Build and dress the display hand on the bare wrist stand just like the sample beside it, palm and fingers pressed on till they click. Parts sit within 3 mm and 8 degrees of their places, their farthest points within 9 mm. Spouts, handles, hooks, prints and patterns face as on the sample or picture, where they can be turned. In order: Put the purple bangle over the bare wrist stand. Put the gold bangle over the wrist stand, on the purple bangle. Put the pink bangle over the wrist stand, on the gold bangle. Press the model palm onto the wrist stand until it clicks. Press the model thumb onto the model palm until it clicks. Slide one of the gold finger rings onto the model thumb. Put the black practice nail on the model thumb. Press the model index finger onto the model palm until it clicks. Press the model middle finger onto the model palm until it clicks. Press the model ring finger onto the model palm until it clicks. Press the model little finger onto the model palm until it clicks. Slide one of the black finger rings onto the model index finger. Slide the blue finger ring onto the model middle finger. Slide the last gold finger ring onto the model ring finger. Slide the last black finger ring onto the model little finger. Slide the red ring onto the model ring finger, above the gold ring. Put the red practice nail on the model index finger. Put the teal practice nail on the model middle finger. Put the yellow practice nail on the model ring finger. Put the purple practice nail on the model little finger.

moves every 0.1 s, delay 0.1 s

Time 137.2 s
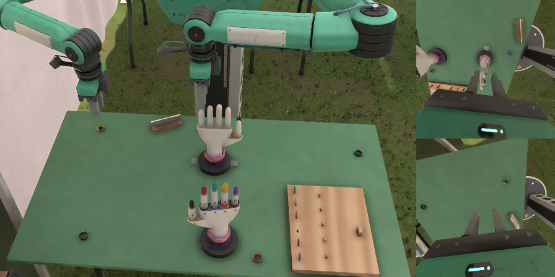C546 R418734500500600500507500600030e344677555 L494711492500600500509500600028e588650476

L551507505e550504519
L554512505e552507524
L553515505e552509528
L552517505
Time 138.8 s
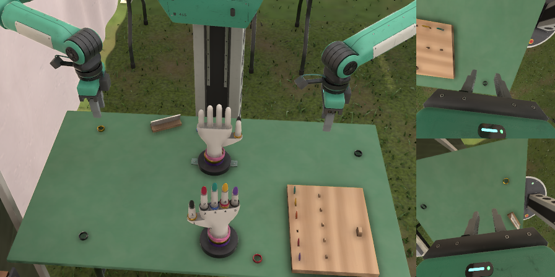C546 R419734500500600500507500600030e344677555 L581744497499600500507500600042e657662548

L545530505
L542531505
L534531504
L525529503
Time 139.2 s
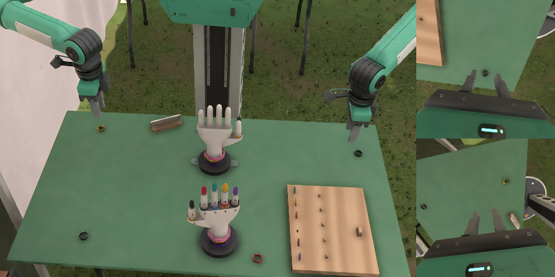C546 R419734500500600500507500600030e344677555 L600758498500600500507500600042e658661558

L514524502
L505518501
L500511501
L499504501
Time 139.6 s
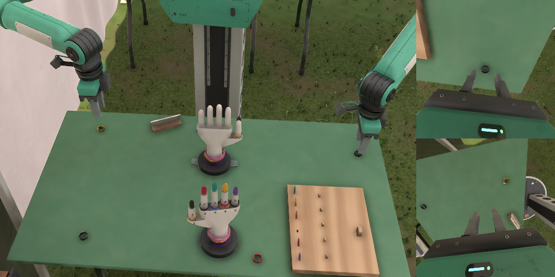C546 R419734500500600500507500600030e344677555 L606768499500600500507500600042e658661556

hold
L500499501
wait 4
L499499501
L498499501
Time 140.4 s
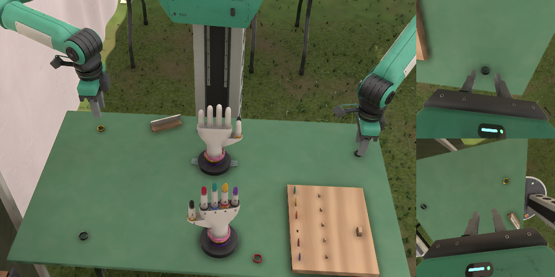C546 R419734500500600500507500600030e344677555 L605768499500600500507500600042e658661556

hold
hold
hold
L499505500
L498510499
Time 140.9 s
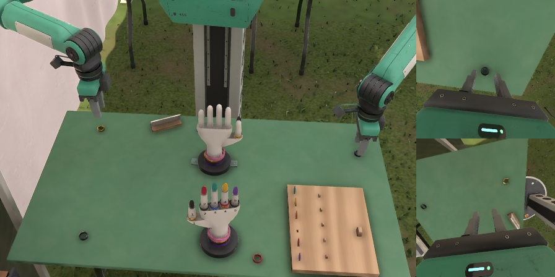C546 R419734500500600500507500600030e344677555 L605769499500600500507501600042e658662555

L498511499
L499509501
L500505502
L500501501
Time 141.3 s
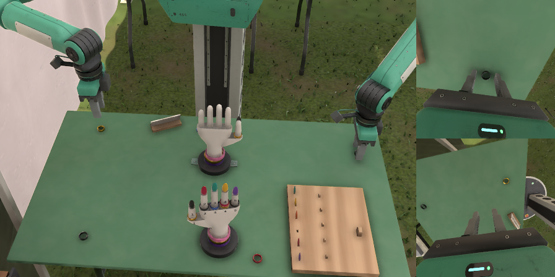C546 R419734500500600500507500600030e344677555 L604773498500600500507500600042e657663551

hold
L500499501500500500475
hold
hold
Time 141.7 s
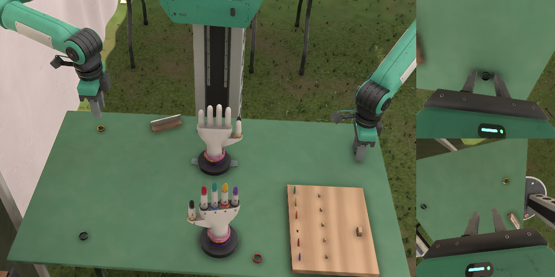C546 R419734500500600500507500600030e344677555 L605774498500600500507500600022e657663551

hold
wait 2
L497489500
L493478500
L482468499
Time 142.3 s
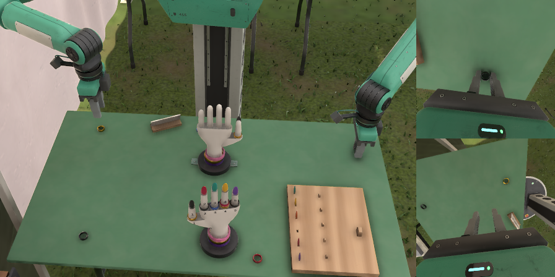C546 R419734500500600500507500600030e344677555 L604771498500600500507500600022e658662553

L471462497
L463462496
L458465496
L455467496
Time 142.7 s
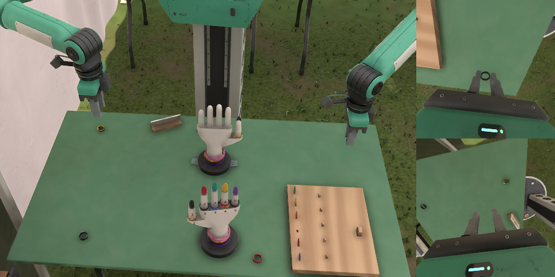C546 R419734500500600500507500600030e344677555 L591755497500600500507500600022e657662549

L454468495500499500500e490501461
L453469496e486498455
L453470496
L453472496
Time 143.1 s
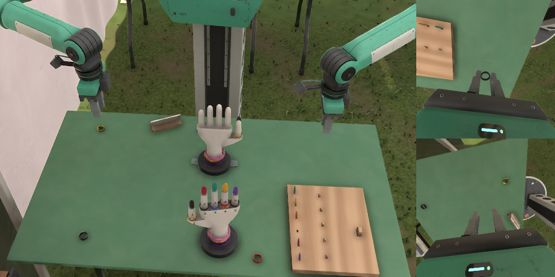C546 R419734500500600500507500600030e344677555 L571742495501600500507500600022e651662531

L452473496500500501500
L451473496e471493449
L451473496e466490448
L451474496e462489451
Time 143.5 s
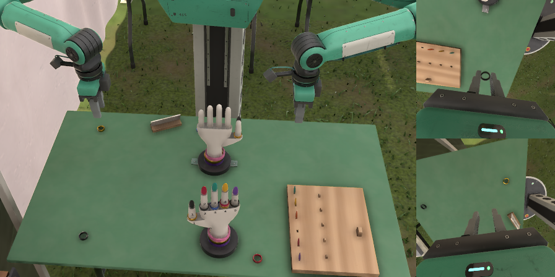C546 R419734500500600500507500600030e344676555 L551730494500600500507500600022e638659510

L450475496e458490453
L450476496e454488456
L451477496e453487461
L452480496e453489466
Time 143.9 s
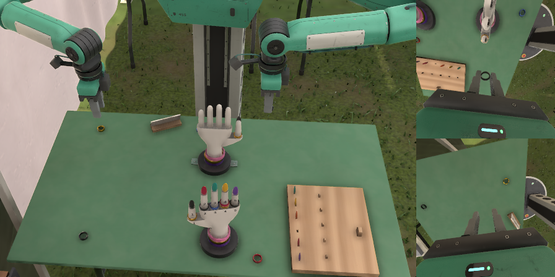C546 R419734500500600500507500600030e344676555 L529719492501600500507500600022e618654491

L455483497500500501500e456491472
L462489497e463493479
L471496498
L484504499
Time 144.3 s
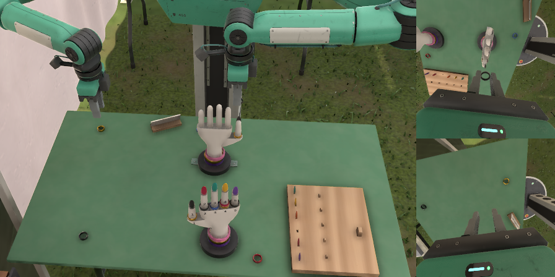C546 R419734500500600500507500600030e344677555 L511713491500600500507500600022e601651481

L494509500
L500509501
L502505501
hold
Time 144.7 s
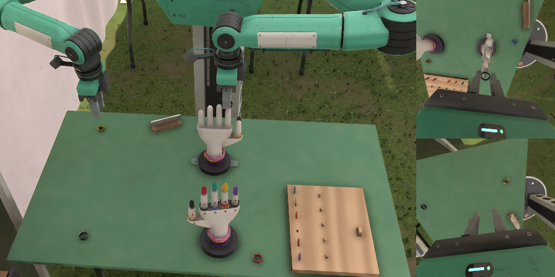C546 R419734500500600500507500600030e344677555 L508717490500600500507500600022e599653480

hold
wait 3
L502500501
hold
hold
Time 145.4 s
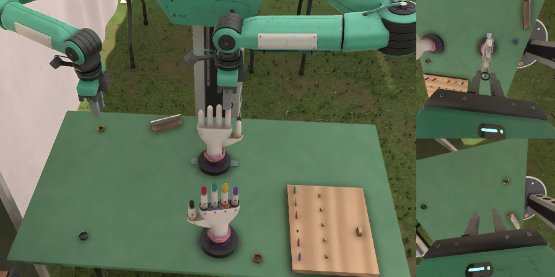C546 R419734500500600500507500600030e343677555 L508717490500600500507500600022e600653480

hold
L500506502
L499515502
L500522501
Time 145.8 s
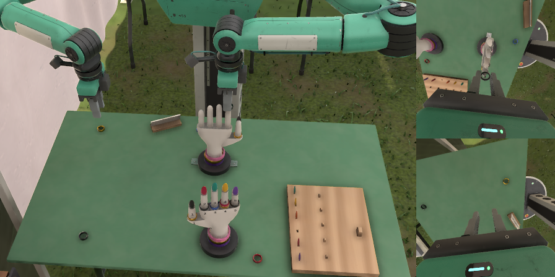C546 R419734500500600500507500600030e344677555 L508720491500600500507500600022e599655480

L501526501
L501526501
L501524501
L501519501
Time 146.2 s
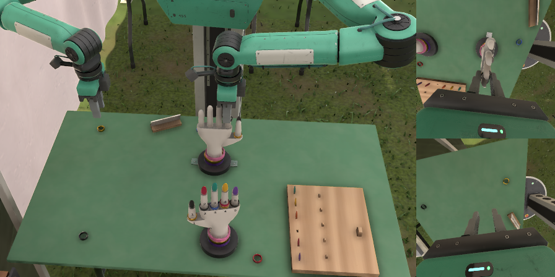C546 R419734500500600500507500600030e344677555 L508731490500600500507500600022e599662479

L501513501500500500510
L501507501500500500509
hold
hold
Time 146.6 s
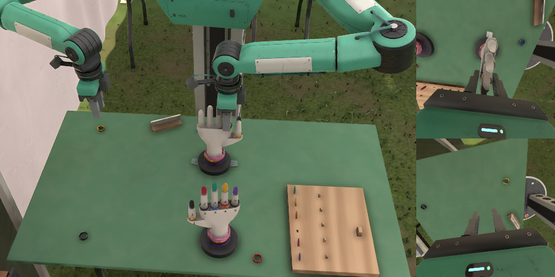C546 R419734500500600500507500600030e344677555 L508735490500600500507500600031e598664479

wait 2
L500490501
L500478501e500484499
L500466501
L501459500
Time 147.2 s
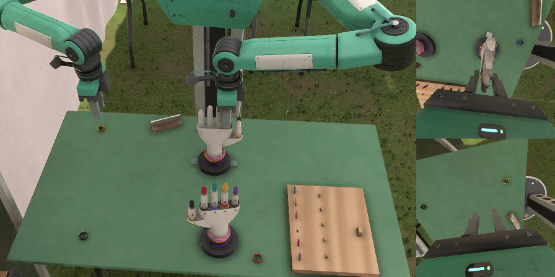C546 R419734500500600500507500600030e344677555 L508729490500600500507500600031e599658479

L501460501
L501466501
L502476505
L503485511
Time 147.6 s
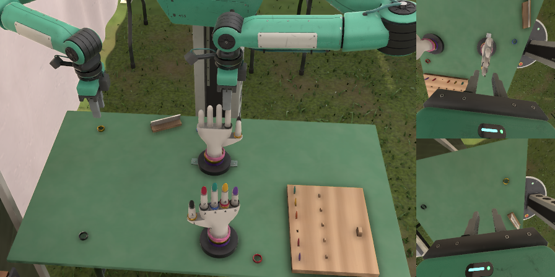C546 R419734500500600500507500600030e344677555 L508713491500600500507500600031e600651480

L504496523
L503506535500500500512
L498517540e487507493
L493526540e479512489
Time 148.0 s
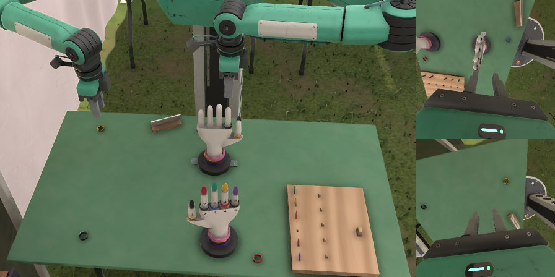C546 R419734500500600500507500600030e344677555 L509714502500600500507500600043e597651479

L488534536
L484538532
L482540526
L480542522
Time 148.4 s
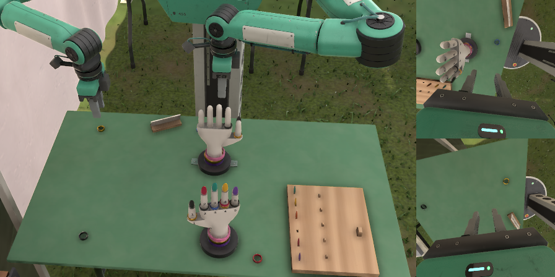C546 R419734500500600500507500600030e344676555 L503729516500600500507500600043e582663474

L480543518e467532495
L480544514
L481545510
L484544508
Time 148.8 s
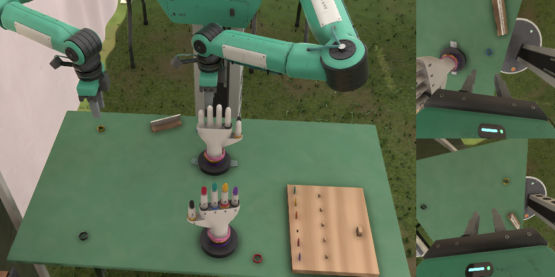C546 R419734500500600500507500600030e344676555 L494748523501600500507500600043e568678473

L488540506
L493534504
L497526502e495513503
L500518501e497507502
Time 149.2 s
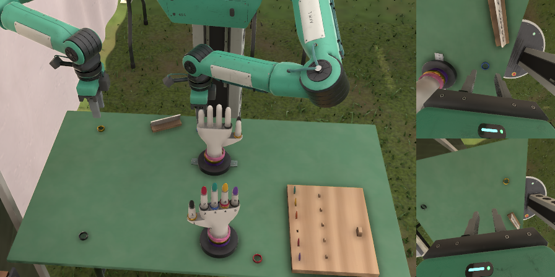C546 R419734500500600500507500600030e344677555 L489765525500600501506499600043e563688475

L500509500e500506502
L501504501e501503501
Le501500500
hold
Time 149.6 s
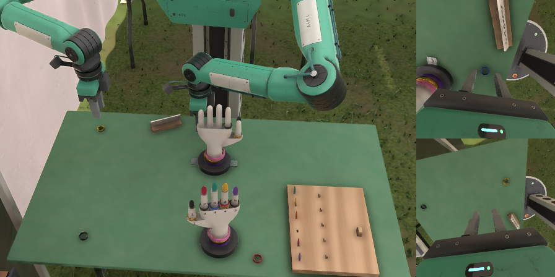C546 R419734500500600500507500600030e344677555 L489769525500600500506500600043e563690476

hold
L499505499
L498510498
L499511499
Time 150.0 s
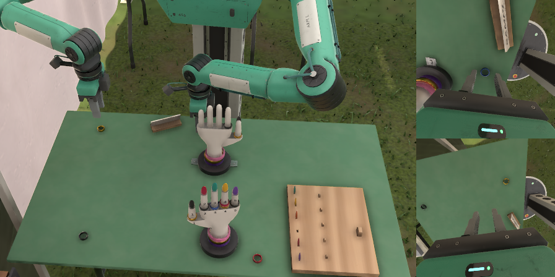C546 R419734500500600500507500600030e344677555 L488771525500600500506500600043e563691476

L500509500
L501505502
hold
hold
